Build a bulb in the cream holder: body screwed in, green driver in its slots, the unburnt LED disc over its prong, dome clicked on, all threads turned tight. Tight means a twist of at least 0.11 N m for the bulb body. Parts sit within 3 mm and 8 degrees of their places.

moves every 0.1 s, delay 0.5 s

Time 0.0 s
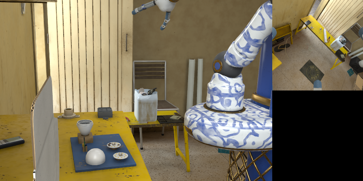C513 R517491591450540577583497555142t500418647i571541647m429541647e614476497

hold
R500499500t500506500i495497500m505497500
Rt500512500i490494500m510494500
R500499500t500511500i490494500m510494500
Rt500509499i491495499m509495499
Rt500506500i491495500m509495500
Rt500505500i490495500m510495500
Rt500506500i490494500m510494500
Rt500507500i490494500m510494500
Rt500508500i490494500m510494500
Rt500508500i496498500m504498500
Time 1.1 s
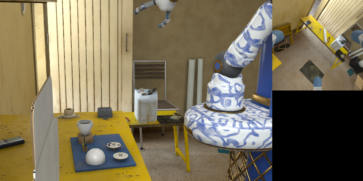C513 R517490591450540577583497555120t500431647i559534647m441534647e614476497

Rt500508500i496498500m504498500 B504498500
Rt500508500i497498500m503498500 B514493500
Rt500497500i499499500m502499500 B525488500
Rt500502500i492495499m508495499 B534484500
Rt500504500i499499500m501499500 B537482499
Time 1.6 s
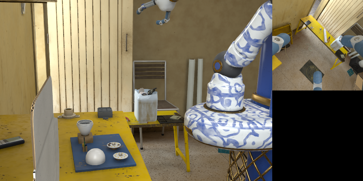C513 R517490591450540577583497555091t500442647i544525647m456525647e614476497

Rt500505500 B536482499
Rt500504500 B530485500
B520490500
hold
hold
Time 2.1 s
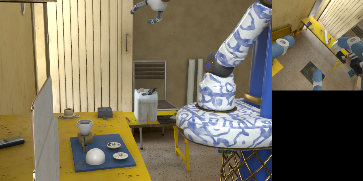C513 R507490593450540577583497556079t500448647i539523647m461522647e604476498

hold
hold
hold
hold
hold
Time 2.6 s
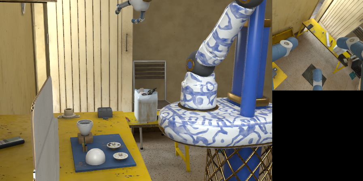C513 R492490595451540577583496555074t500454647i539522647m461522647e589476501

hold
hold
R497500499499499500500
R489499495497498500500
R479498490494496501500
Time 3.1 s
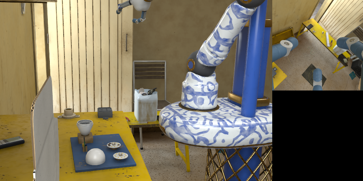C513 R493490595450540577583497555074t500454647i539522647m461522647e590476500

R468498483490493502500e492485517
R458497475486490502500e488481523
R449497466482488502500e485477530
R448499460481484499500e485475539
R460508465486479493500e492477546
R472519472493474488500e495479553
R477529474497471485500e491481555
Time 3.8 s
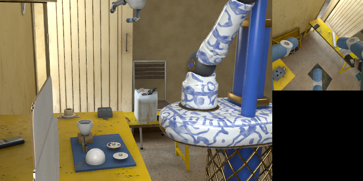C513 R485490590446546570580502560074t500454647i539522647m461522647e587472505

R475537469498468482500e480483554
R474544464499466481500e469488549
R476550458501465481500e460492542
R480555453503464480500e453497532
R485558449504464481500
